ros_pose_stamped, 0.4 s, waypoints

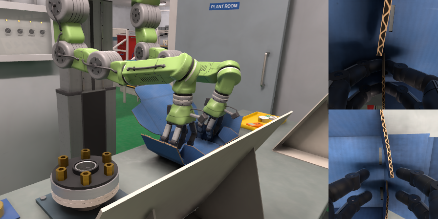R 553 -111 929, -1 0 -100, 0 -100 0, 36, tips 18 -26 146, 18 26 146, -18 26 146, -18 -25 146. L 516 119 910, -26 0 -97, 2 -100 0, 0, tips 18 7 143, 18 -6 143, -18 -5 143, -18 8 144. Base. Camera 999 -721 1269, -62 74 -27, 76 65 5
right_pose: {position: {x: 0.5535, y: -0.1107, z: 0.9287}, orientation: {x: 1.000, y: 0.000, z: -0.005, w: 0.001}}
right_gripper: {position: 0.0358}
right_thumb: {thumb_x: 0.0182, thumb_y: -0.0261, thumb_z: 0.1460}
right_index: {index_x: 0.0184, index_y: 0.0256, index_z: 0.1462}
right_middle: {middle_x: -0.0184, middle_y: 0.0256, middle_z: 0.1462}
right_ring: {ring_x: -0.0184, ring_y: -0.0251, ring_z: 0.1465}
left_pose: {position: {x: 0.5158, y: 0.1187, z: 0.9104}, orientation: {x: -0.991, y: -0.012, z: 0.130, w: 0.000}}
left_gripper: {position: 0.0000}
left_thumb: {thumb_x: 0.0183, thumb_y: 0.0065, thumb_z: 0.1431}
left_index: {index_x: 0.0184, index_y: -0.0061, index_z: 0.1435}
left_middle: {middle_x: -0.0184, middle_y: -0.0050, middle_z: 0.1428}
left_ring: {ring_x: -0.0184, ring_y: 0.0077, ring_z: 0.1442}
base: {forward: 0.0000, left: 0.0000, turn_left: 0.000}

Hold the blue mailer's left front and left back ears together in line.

right_pose: {position: {x: 0.5533, y: -0.1103, z: 0.9279}, orientation: {x: 1.000, y: 0.000, z: -0.004, w: 0.001}}
right_gripper: {position: 0.0249}
right_thumb: {thumb_x: 0.0182, thumb_y: -0.0231, thumb_z: 0.1455}
right_index: {index_x: 0.0184, index_y: 0.0223, index_z: 0.1455}
right_middle: {middle_x: -0.0184, middle_y: 0.0223, middle_z: 0.1454}
right_ring: {ring_x: -0.0184, ring_y: -0.0206, ring_z: 0.1457}
left_pose: {position: {x: 0.5159, y: 0.1187, z: 0.9099}, orientation: {x: -0.991, y: -0.011, z: 0.131, w: 0.001}}
left_gripper: {position: 0.0005}
left_thumb: {thumb_x: 0.0183, thumb_y: -0.0106, thumb_z: 0.1328}
left_index: {index_x: 0.0184, index_y: 0.0213, index_z: 0.1258}
left_middle: {middle_x: -0.0184, middle_y: 0.0206, middle_z: 0.1260}
left_ring: {ring_x: -0.0184, ring_y: -0.0224, ring_z: 0.1245}
